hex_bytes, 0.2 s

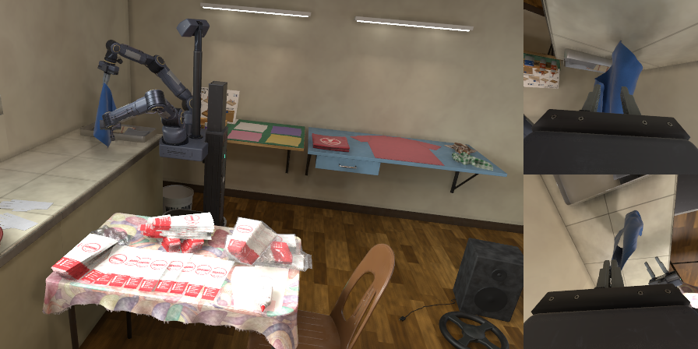R -907 424 2414, -26 97 -4, 93 24 -28, 2. L -831 652 2256, -31 44 84, -94 0 -35, 37. Base. Camera 823, 3 36 93, 100 -8 0

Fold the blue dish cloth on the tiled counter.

7FD8067FD800800800FFA7868108AC95B7C689DB1F800800800
